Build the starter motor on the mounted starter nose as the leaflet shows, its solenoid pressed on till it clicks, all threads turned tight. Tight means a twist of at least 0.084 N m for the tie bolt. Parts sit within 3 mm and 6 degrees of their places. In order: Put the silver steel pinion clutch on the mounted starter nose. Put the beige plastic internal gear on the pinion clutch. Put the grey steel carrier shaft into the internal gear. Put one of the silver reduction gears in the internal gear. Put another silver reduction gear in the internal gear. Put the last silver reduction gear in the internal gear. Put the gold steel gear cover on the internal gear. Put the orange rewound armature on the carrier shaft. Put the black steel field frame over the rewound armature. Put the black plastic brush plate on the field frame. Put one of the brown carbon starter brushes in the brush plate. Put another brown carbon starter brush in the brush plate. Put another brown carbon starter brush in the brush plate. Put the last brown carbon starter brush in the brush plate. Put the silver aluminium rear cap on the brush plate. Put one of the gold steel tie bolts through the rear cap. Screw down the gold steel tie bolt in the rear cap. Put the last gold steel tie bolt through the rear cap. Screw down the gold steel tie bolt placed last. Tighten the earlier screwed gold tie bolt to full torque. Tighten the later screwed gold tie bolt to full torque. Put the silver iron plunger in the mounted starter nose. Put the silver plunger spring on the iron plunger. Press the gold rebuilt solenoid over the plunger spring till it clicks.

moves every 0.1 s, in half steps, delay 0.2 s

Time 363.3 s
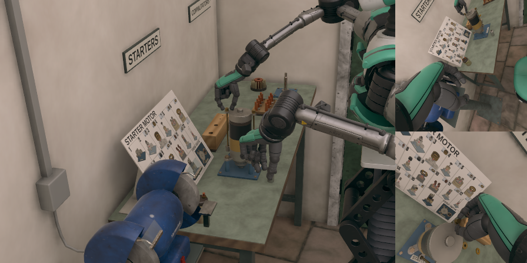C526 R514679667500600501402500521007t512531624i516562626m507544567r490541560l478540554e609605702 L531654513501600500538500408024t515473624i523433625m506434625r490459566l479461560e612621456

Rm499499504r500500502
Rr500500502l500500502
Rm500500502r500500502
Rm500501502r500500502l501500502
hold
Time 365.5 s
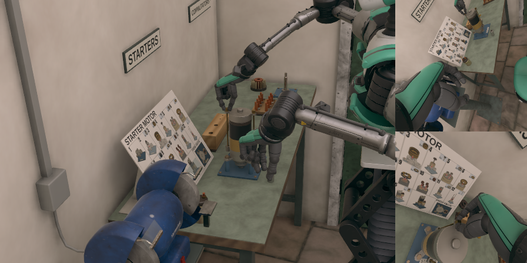C526 R514679666500600501417499556000t512536624i516555626m506543567r490540559l479540554e601604698 L530654513501600500538500408024t515473624i523433625m506434625r490459566l479461560e612620456

R502500502500536498500e470496481
R502498502500534500500t510528488m500501498r499501499l500501499
R502498502500534500500
R504500502500534500500t513528488r500501499l500501499
R504498502500526498500
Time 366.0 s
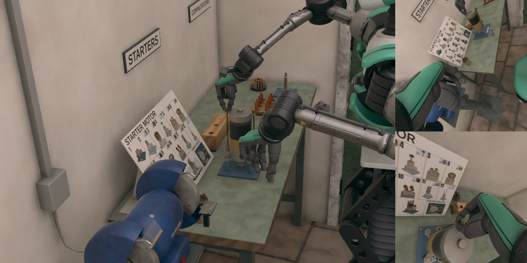C526 R513679666499600500439499580000t509537624i517554625m506544564r490541557l479541552e594604694 L530654513501600500538500408024t515473624i523433625m506434625r490459566l479461560e612620456

R504498502502518498500
Rt516528488i504474487r500502499
hold
Rt517528487i504475487
hold
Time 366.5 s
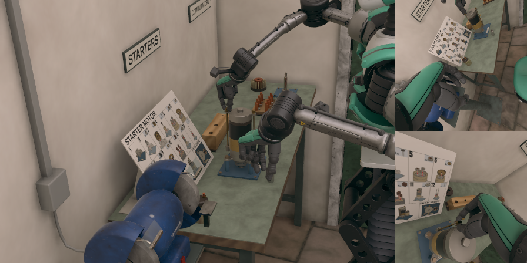C526 R513679667500600501454499589000t508537623i518553625m506545563r490543556l478542551e591605692 L530654513501600500538500408024t515473624i523433625m506434625r490459566l479461560e612620456

R504500502500502500500t518529487
R504498502500506500500
R504498502498512498500e491492491
R504500500498524498500t519529487
R504498500500530500500
R506498499500528500500t521529486
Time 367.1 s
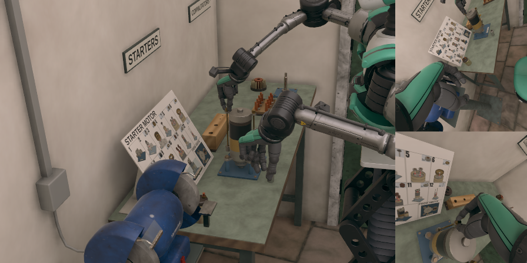C526 R513679667500600500460499592000t508537623i518553625m506545563r490543556l478542551e589604690 L530654513501600500538500408024t515473624i523433625m506434625r490459566l479461560e612621456

R506498501500520498500
R506498499500510498500
hold
hold
R506498499500488500500t517522492i502481491
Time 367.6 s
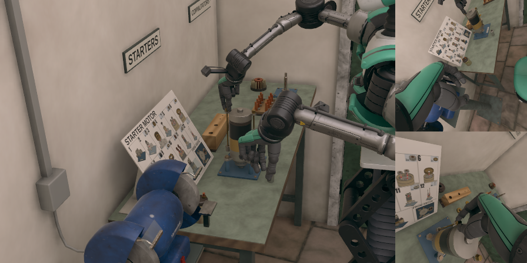C526 R513679667500600501477499597000t507537623i518553625m506545563r490543556l478542551e586605688 L530654513501600500538500408024t515473624i523433625m506434625r490459566l479461560e612621456

R506498499500474500500t506508498i500493497
R506498499500466498500t500499500i500501500
R506498501500464498500t500499500i500501500
R506500501500466500500t500498500i500501500
R504500502500470500500t500498500i500501500
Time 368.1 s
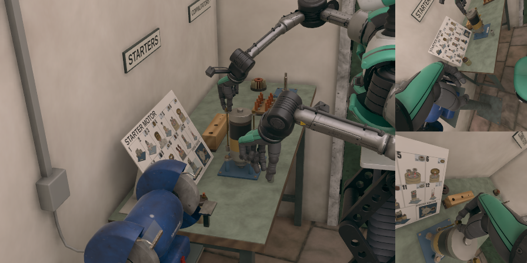C526 R513679666500600501460499591000t506536623i518555626m506545563r490543556l478542551e591605691 L530654513501600500538500408024t515473624i523433625m506434625r490459566l479461560e612621456

R502500500498482500500t501495500i499505499m500500502r500499501l500499501
R500498498498492500500t505494501i498508499m500499506r500499502l500499504
R500498500t507495501i498509499m500498507r500499505l500499503
Ri498505500m500498505r500499504l501499506
R500496500t504499500i499501500m500499504r500498506
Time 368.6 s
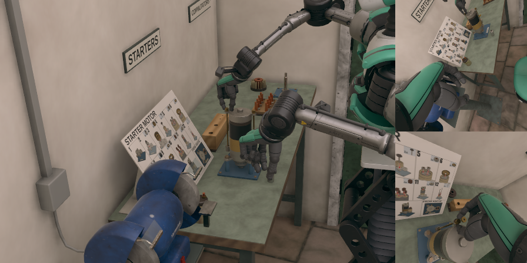C526 R514679667500600500445500583008t509530624i517562625m506544567r490542557l478541553e594605694 L531654513501600500538500408024t515473624i523433625m506434625r490459566l479461560e612621456

R500480500t502500500m500500502e502482498
R504464500500502500500m500500502r500499505l500500502e504476498
R517462494500508500500m500501502r500500502e506480499
R537474488500518498500r500500502e506494503
R552484482500528500500l500499501e504494502
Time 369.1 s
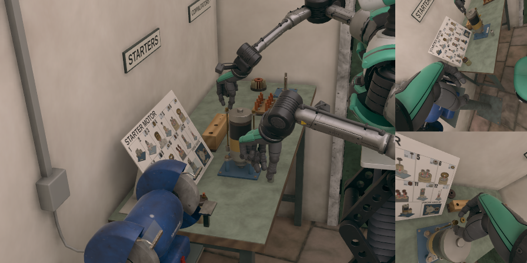C526 R515674667500600500446499584010t514529624i516566625m506542572r491540565l479540559e595601694 L530654513501600500538500408024t515473624i523433625m506434625r490459566l479461560e612621456

R562494481500532500500m500501501
R566502481500534498500
R564504479500534498500
R552514482500528498500
R539524488500520500500
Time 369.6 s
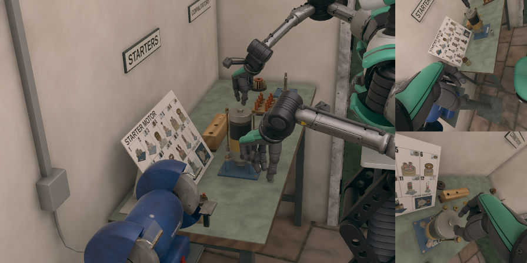C526 R529671662500600500469500595011t514529624i516565625m506544574r491540566l478539560e596601695 L531654513501600500538500408024t515473624i523433625m506434625r490459566l479461560e612620456

R521534494500512498500
R508536497
R500524500
Re498496498
hold
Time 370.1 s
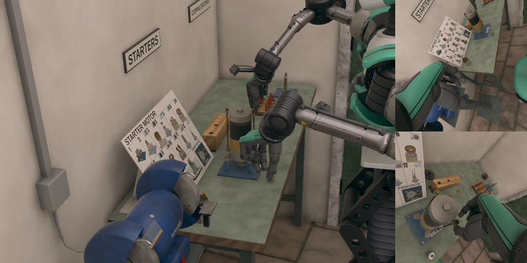C526 R536678659500600500482500598011t514529624i516565625m506544574r491540566l478539560e594605694 L530654513501600500538500408024t515473624i523433625m506434625r490459566l479461560e612620456

hold
R500500500500494500500t501502500i500499500
R500500500500486500500t501504499i500496499
R500500500500472500500t503520493i503480493m500500498r499501498l501501498
R500500500500458500500t504536483i506466483m500500497r500500497l501500497
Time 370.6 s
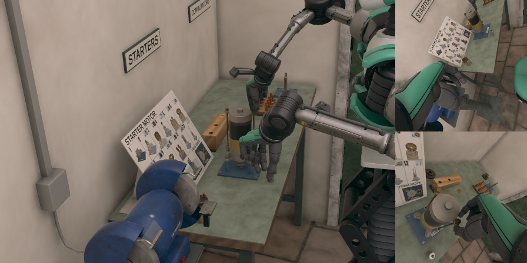C526 R536679659500600500479500598010t515530624i515565625m506544574r491540566l478539560e595604695 L530654513501600500538500408024t515473624i523433625m506434625r490459566l479461560e612620456

R500498502500442502500t506540477i508463477m500500497r500500497l501500497
R500498502500428502500t504532483i506471483m500500497r500500497l501500497e562496530
R500498502500422500500t502531484i505472485m500500497r500500497
R509502505500424498500t499521490i503482491m500500497r500500497l500500498
R509504505500434500500t497514494i502485494m500500497r500500497l500500498
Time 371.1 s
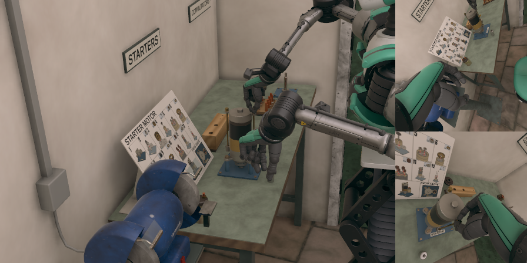C526 R535679659500600501435499576000t521544620i517552621m507544570r490540562l479539556e608603701 L530654512501600500539500408024t515473624i523433625m506434625r490459566l479461560e612621456

R509504505500448500500t496508498i501491497m500500497l500500498
R506504503500466500500t494503500i498493498m500500497r500501497l500501498
R506504503500480500500t491486504i492508502m500500507r500500505l500500504
R505504506500490498500t491484504m500499508
Rt490482505m500500506r499500505
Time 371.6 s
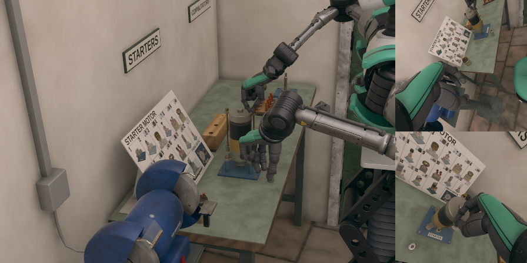C526 R535678659499600501407499537000t523546620i517555624m507544566r491540558l479540553e620606706 L530654512501600500538500408024t515473624i523433625m506434625r490459566l479461560e612621456

Rt489482504m500500502r500500502
Rm500501501r500500502l500500502
Rt500501500r500500502
R500500498t503505499i499500500
R500498498t504502499i499504500
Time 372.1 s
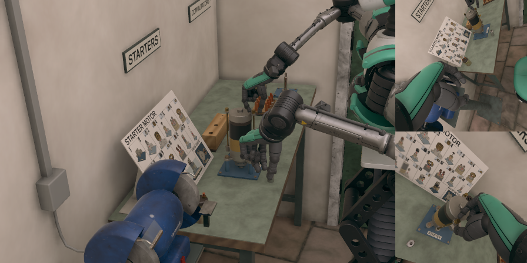C526 R536679660500600501406500534012t511526625i516562625m507544574r490540565l479539559e621606706 L531654513500600500538500408024t515473624i523433625m506434625r490459566l479461560e612621456

R500490498500498500500t502494500i499511500
R498484498t501489500i500514500
R500484498500498500500i500509500
R500488500t500495500
R500494500
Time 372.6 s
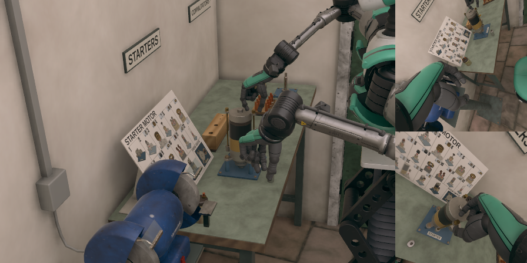C526 R536677659500600501406500534022t515522625i515573625m507544574r490540566l479539559e621606706 L531654513501600500538500408024t515473624i523433625m506434625r490459566l479461560e612621456

hold
hold
R500502500t500506500i500496500
R500504500t500507500i500491500
R500506500t500507500i500489500
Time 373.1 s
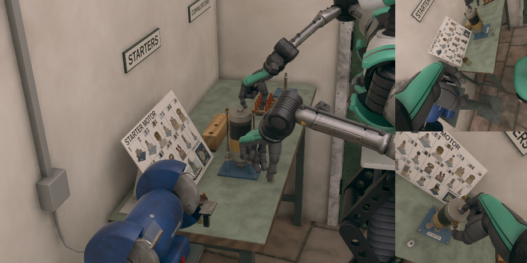C526 R536676659500600501406500533024t515520625i515574625m507544574r490540566l479539559e621606706 L530654513501600500538500408024t515473624i523433625m506434625r490459566l479461560e612621456

R500508500t500505500i500495500
R500510500t500505500i500496500
R500510500t500501500
R500508500t501510497i502488497m500500499r500500499l500500499
R500506500t500502500i500499500m499500500r500501500l501500500
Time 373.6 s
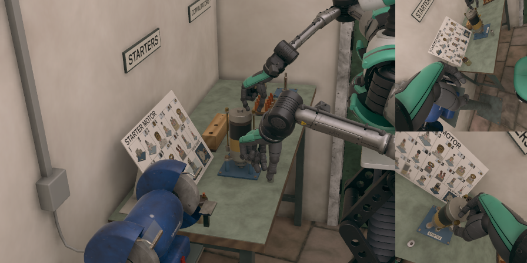C526 R536678659500600501406500533011t515529625i515564626m507544574r490540566l479539559e621606706 L530654513501600500538500408024t515473624i523433625m506434625r490459566l479461560e612621456

Rt501509498i501492498m500499499r500500499l500500499
Rt501511497i501491497m500500497r500500497l500500497
Rt499498501i499504501m500500501r500500501l500500501
Rt499496501
Rt499495501i499508501m500500502r500500502l500500502
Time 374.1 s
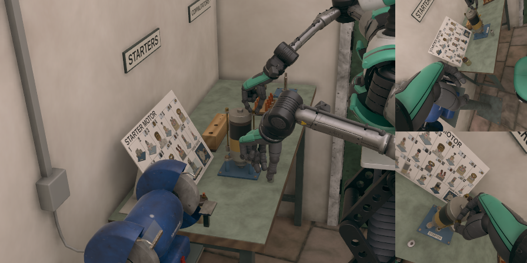C526 R536679659500600501406500533001t516534624i516557624m506544572r490540564l478539557e620607706 L531654513501600500538500408024t515473624i523433625m506434625r490459566l479461560e612621456

Ri500504500
Rt500502500i500499500
R500500500500498500500t500506500i500496500
hold
R502500500500498500500t500505500i500495500
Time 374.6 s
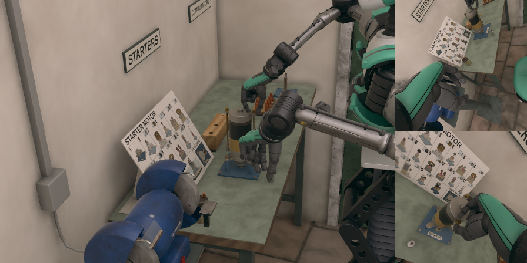C526 R536679659500600501405500533006t515532625i515562625m507544574r490540566l478539560e621606706 L530654513501600500538500408024t515473624i523433625m506434625r490459566l479461560e612621456

Rt500500499i500496500
Ri500496500
Rt500504499
R500500500500504500500t501515496i502488495m500500498r500500498l501500499
R500500500500512500500t503525491i504479490m500500497r500500497l501500497
